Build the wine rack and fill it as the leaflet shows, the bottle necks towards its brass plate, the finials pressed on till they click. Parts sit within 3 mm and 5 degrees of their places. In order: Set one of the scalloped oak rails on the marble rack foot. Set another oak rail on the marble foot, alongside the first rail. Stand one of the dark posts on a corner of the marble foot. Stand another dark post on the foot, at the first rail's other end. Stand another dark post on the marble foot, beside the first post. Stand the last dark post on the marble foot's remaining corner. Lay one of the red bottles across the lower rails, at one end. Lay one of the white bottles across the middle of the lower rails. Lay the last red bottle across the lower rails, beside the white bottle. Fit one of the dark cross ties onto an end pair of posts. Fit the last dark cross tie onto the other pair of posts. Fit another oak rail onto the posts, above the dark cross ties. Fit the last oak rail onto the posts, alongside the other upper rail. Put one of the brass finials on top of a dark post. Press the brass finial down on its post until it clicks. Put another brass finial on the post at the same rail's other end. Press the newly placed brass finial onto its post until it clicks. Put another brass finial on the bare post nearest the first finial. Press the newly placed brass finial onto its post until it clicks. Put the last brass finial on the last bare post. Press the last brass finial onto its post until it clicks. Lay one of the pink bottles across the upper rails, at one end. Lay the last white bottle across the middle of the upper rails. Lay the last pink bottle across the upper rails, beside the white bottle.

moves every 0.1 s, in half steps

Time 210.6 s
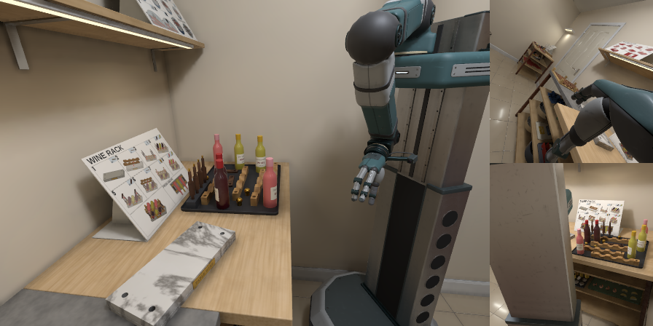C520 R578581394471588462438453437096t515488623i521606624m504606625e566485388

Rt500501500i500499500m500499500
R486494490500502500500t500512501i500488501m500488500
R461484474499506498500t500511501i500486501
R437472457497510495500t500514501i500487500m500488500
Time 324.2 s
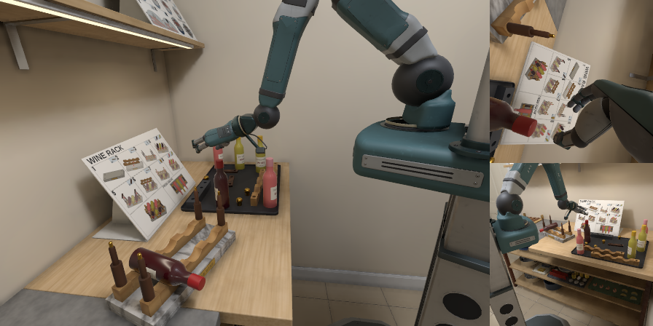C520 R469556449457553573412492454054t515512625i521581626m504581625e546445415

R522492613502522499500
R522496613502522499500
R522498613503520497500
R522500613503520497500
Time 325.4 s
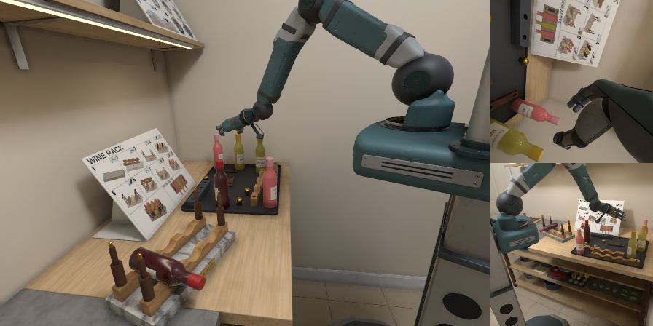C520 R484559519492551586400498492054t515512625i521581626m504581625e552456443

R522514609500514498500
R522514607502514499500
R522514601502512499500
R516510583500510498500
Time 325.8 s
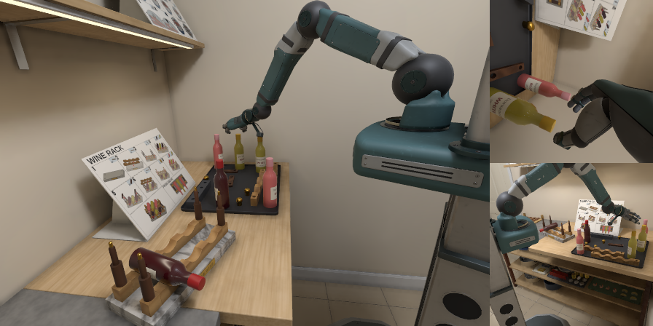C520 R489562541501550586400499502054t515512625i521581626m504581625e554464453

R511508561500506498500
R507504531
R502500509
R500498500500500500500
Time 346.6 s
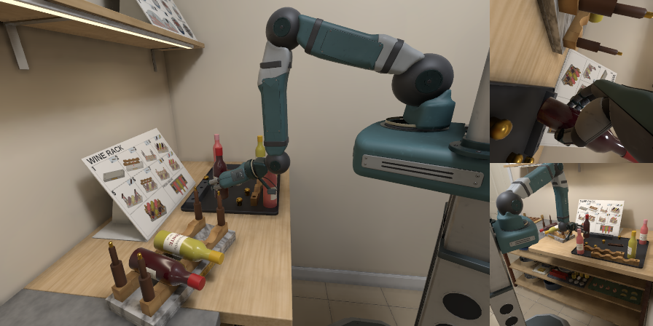C520 R476589448457551574412495452044t516517624i522576625m504577625e528472423

R494458482463512499500t500524494i499485497m500493498
R492466482463514499500t501526494i499484497m500492498
R494468482465514499500
R494468482465514499500t501526494i499483496
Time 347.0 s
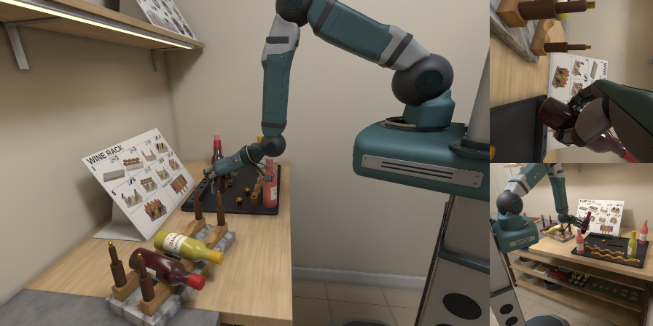C520 R475582443464569562408484464044t515518624i521576625m504577625e534460419

R494466482466516497500
R492466482466516497500
R492468482466518497500
R494468482466518497500
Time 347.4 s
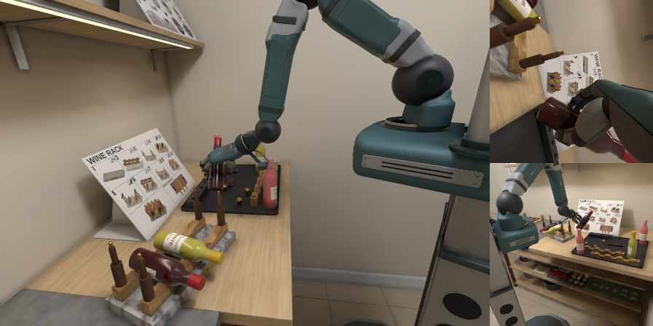C520 R474576439471584546404478480044t515517624i521576625m504576625e540451416

R494468482466520497500
R494468482468520496500
R494468482468520496500t500525494i500484497
R494470484468522496500
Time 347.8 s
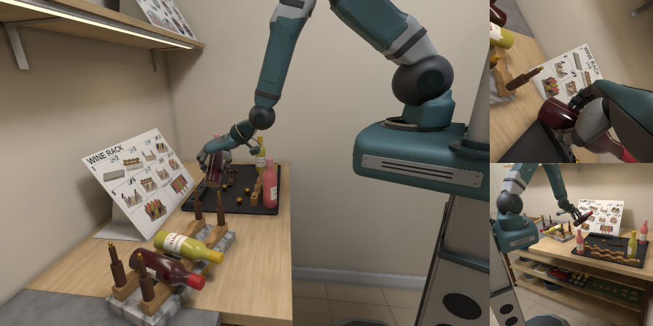C520 R473570434479594528402478500044t515517624i521576625m504576625e546445413

R494470484468522496500
R494472484470522496500
R494474482470524494500
R494476484470524494500
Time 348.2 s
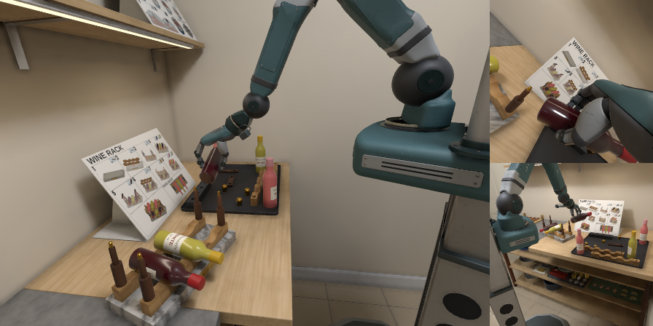C520 R471565430485599509404484521044t514518624i521576625m504577626e550441411

R494478484472524495500t502524495i500485497
R494480482472524495500
R496482483473526493500
R496484484473528493500t502523495i499485497
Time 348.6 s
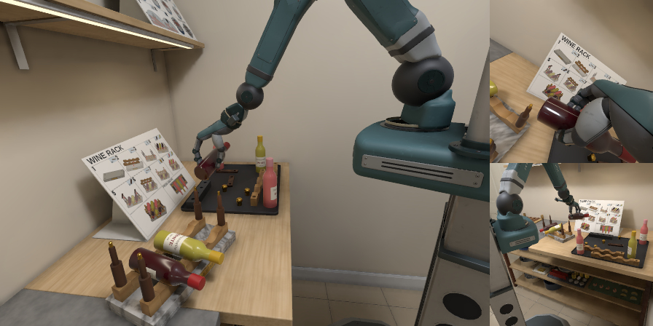C520 R470561425489599490409494540044t514517624i522576625m504577626e552439410

R496484484473528493500
R494486484475528494500
R494488482475528492500
R496490483475528492500
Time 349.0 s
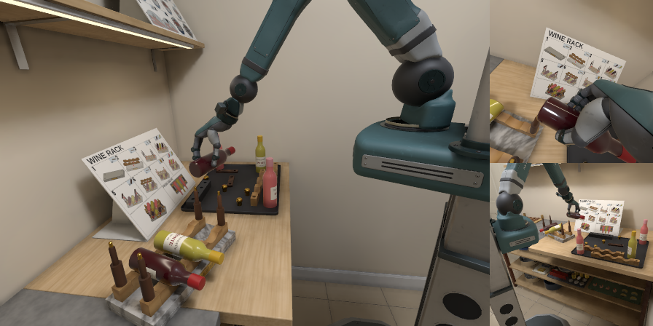C520 R469559421491596473419509558044t514517624i521576625m504577626e553438408

R496490483477528492500
R496492483478530490500
R496494483478530490500
R496496483480530491500
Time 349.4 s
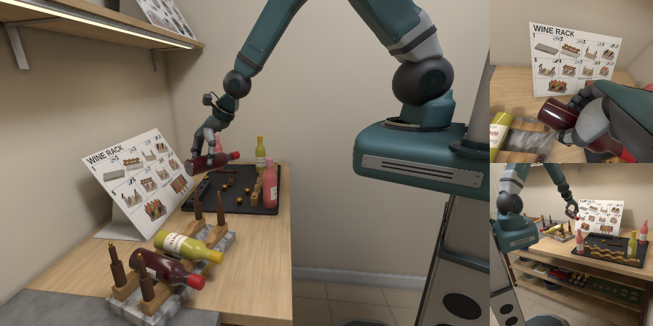C520 R468557416489590459434525571044t514517624i521576625m504577626e553438407

R497496481480530491500
R497498481480532489500
R497500481480532489500
R497502481482532489500
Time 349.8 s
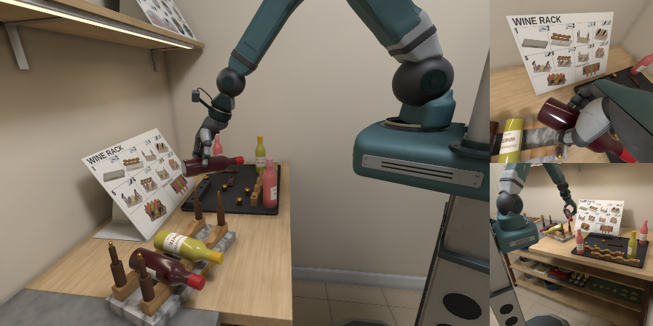C520 R467557411485584449455540580044t514517624i521576625m504577626e551439406

R497502479484532490500t504523495
R497502479485532488500
R497502479485534486500
R497504479485534486500
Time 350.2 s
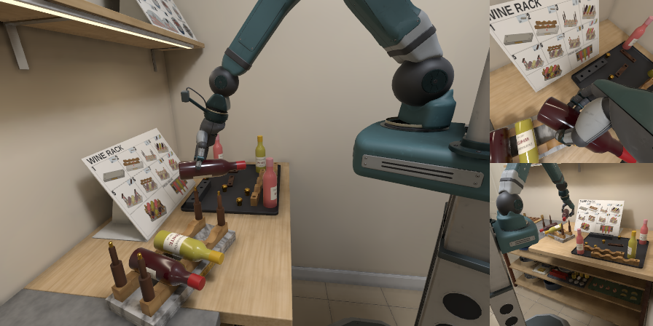C520 R466558406478579443478553582044t515517624i521576625m504577626e549440404

R496502476487534486500
R498502477489534487500
R496504476489534487500
R498508477491534485500
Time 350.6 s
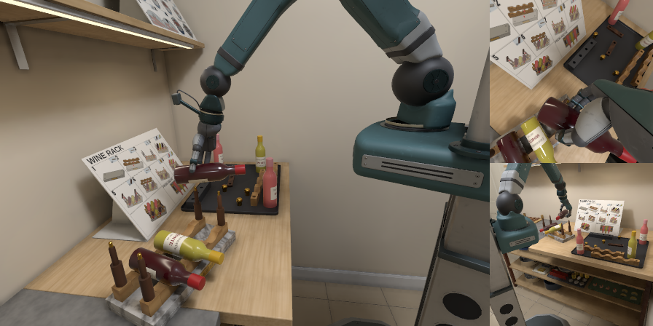C520 R465559401471577443504561579044t515517624i521576625m504577626e547442402

R496514474491534485500
R496536474493534486500
R498562477495532486500
R498584485496522491500
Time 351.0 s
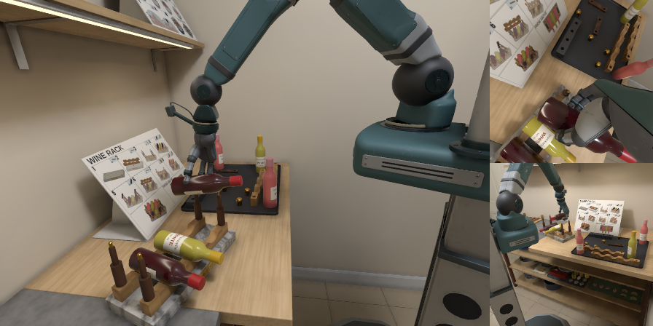C520 R463567396465577447530563572044t515517624i521576625m504577626e541448399

R500594492499510496500
R500582498
R502560500
R501530502500500500500
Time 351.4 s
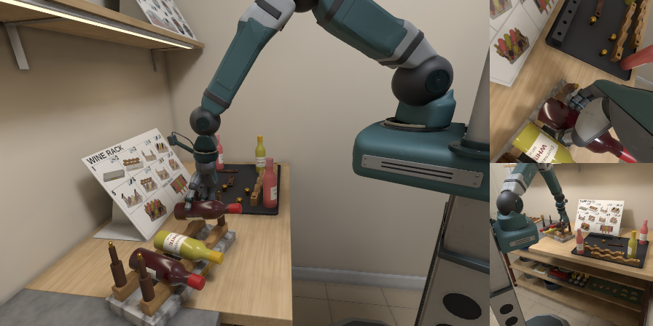C520 R463584395464577448534563570044t515518624i521576625m504577626e532458399

hold
R502498500
hold
hold
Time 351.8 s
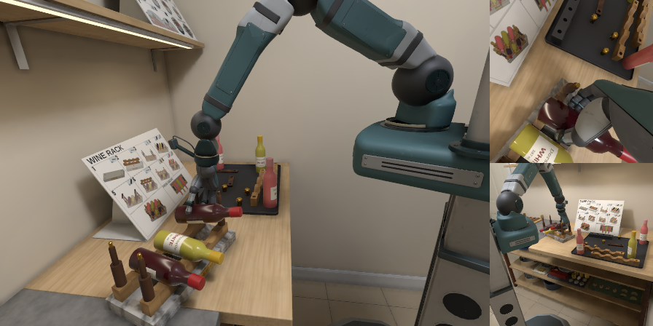C520 R463586395464577448534563570044t515518624i521576625m504577626e531459399

hold
R500516502500502500500
R498534501500504500500
R498540500
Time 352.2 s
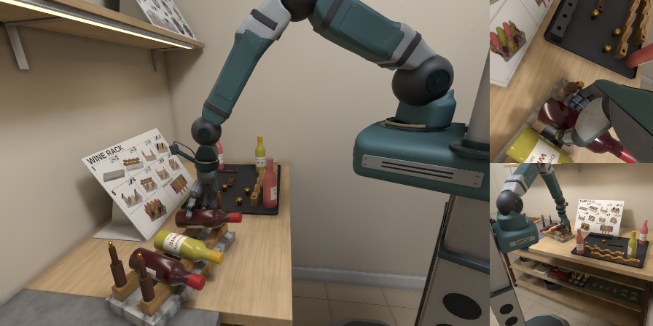C520 R463590395463577448535563569044t515518624i521576625m504577626e530461399

R499532498
R500524494
R496518491
R496510493500498500500t504524495m500491497
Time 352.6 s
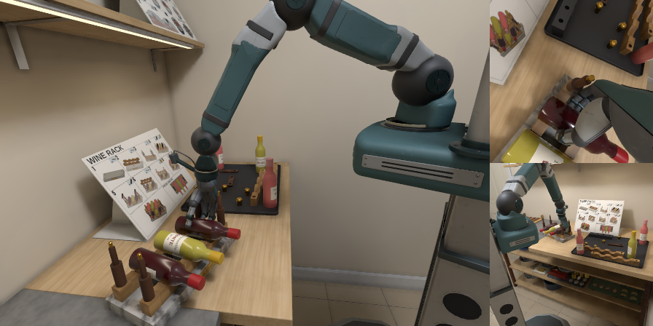C520 R462595394463577448535563569044t515517624i521576625m504577626e527466398

hold
hold
hold
R500502498t501512498i500492499m500496499
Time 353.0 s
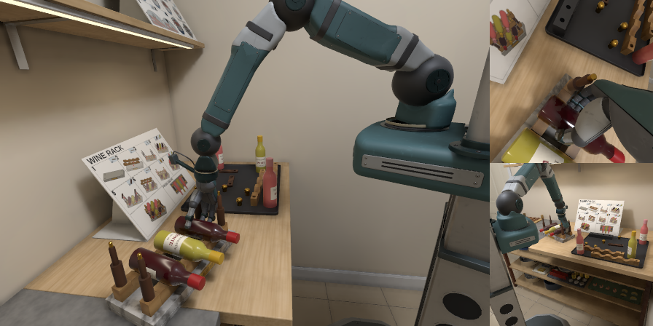C520 R462596394463577448534563569044t515517624i521576625m504577625e527466398

Rt499500500i500499500m500500501
R500500500t500498500i500502500m500502500
Rt500496500i500504500m500504500
Rt500496500i500504500m500505499
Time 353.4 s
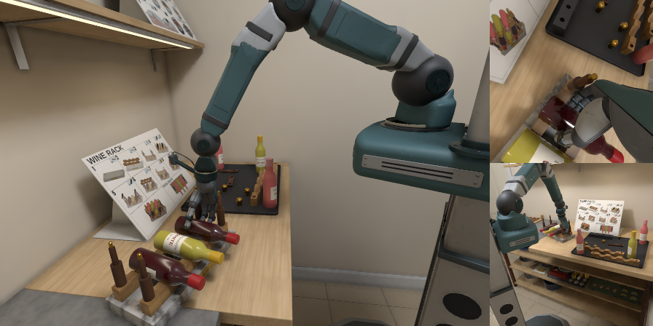C520 R462596394464577448535563569050t515514624i521579625m504580626e527466398

Rm500503500
Rm500501500
Rm500499500
Rt500501500
hold
R501496502
R503488505500502500500
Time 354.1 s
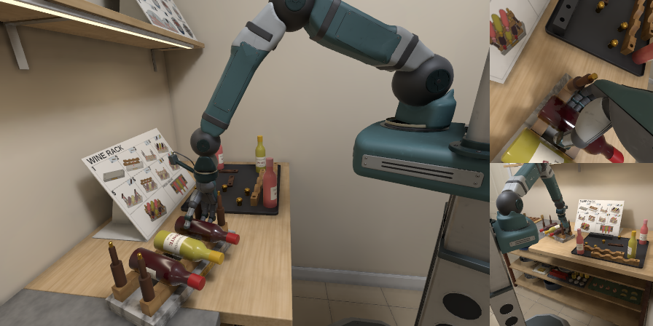C520 R462596394464577448535563569054t515512625i522581625m504581626e527466398

R504482507
R504480507
R503484505
R501492502
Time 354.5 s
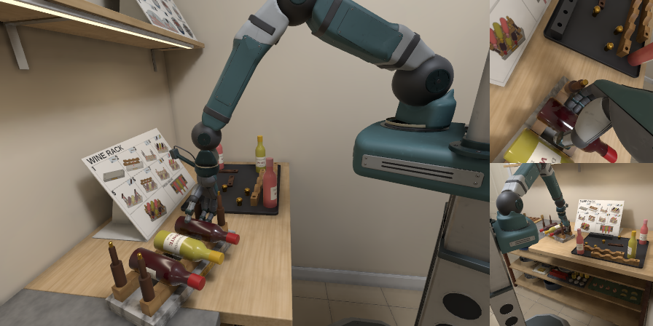C520 R463592395463577448535563569054t515513625i522581625m504581626e529463399

hold
hold
R500478502
R500456500
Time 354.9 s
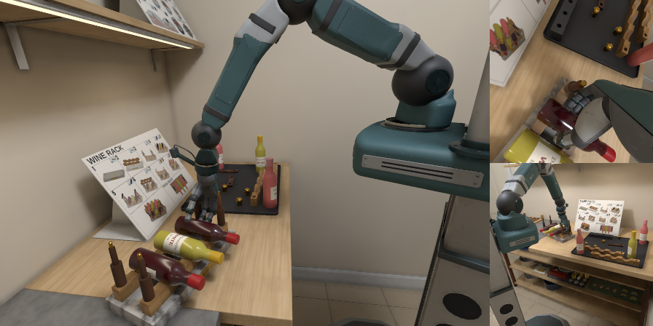C520 R463590395463577448535563569054t515513625i522581625m504581626e529462399

R502438500
R502436500
R500444500
R498458500
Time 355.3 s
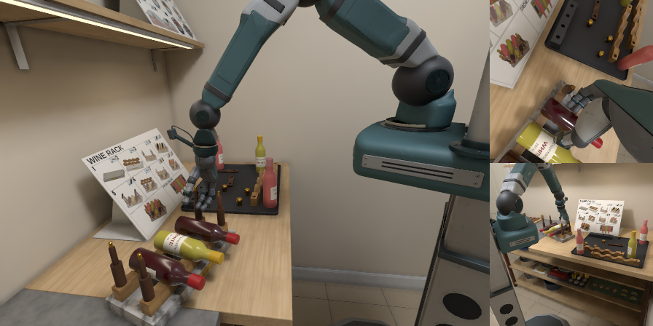C520 R463578395463577448535563569054t515513625i521581625m504581626e535454399

R500476500
hold
hold
hold
Rt500499500i499501500m500499499
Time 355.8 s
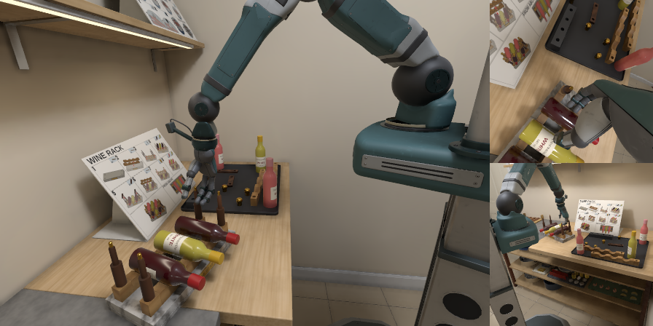C520 R463575395463577448535563569054t515513625i521581625m504581626e536452399

Rt500494501i498507501m501489495
Rt500485501i496516501m501471479
Rt500480499i495520499m502466461
Rt500482497i496516497m502476458
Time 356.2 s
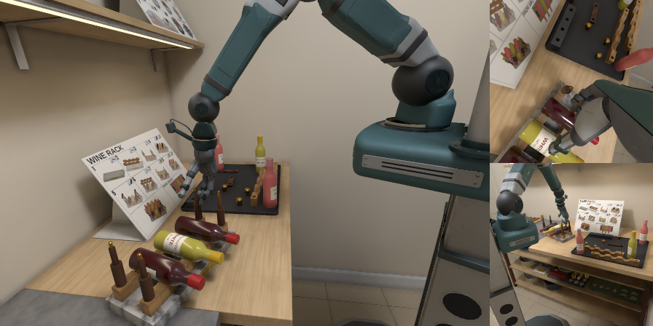C520 R463575395463577448535563569063t515496625i517600626m505548595e536452399

Rm501491475
Rm500497490
Rm500500495
hold
